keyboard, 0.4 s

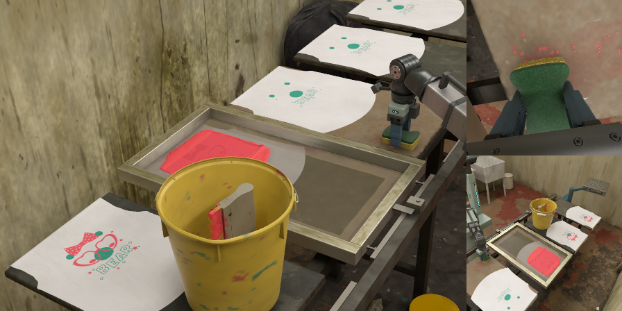R 413 1072 1716, 0 100 1, 56 -1 83, 51. Camera 1091, -3 54 84, 100 6 0

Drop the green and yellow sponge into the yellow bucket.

> a2 r19 s4 x3
